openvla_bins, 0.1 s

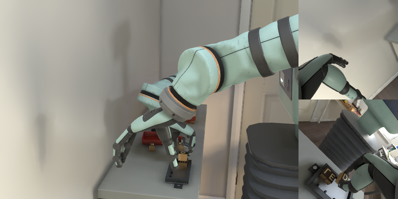R 106 161 1021, 0 96 29, 98 6 -20, 13, tips 12 20 104, 13 53 105, 6 38 53. L -3 113 605, 0 96 29, 98 6 -19, 81, tips 13 10 103, 18 -89 104, 3 -90 105. Base. Camera 513, 0 -96 -28

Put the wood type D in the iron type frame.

128 129 128 129 126 128 0 128 128 128 128 128 128 128 128 128 128 128 128 128 128 128 255 128 128 128 128 128 128 128 128 128 128 128 128
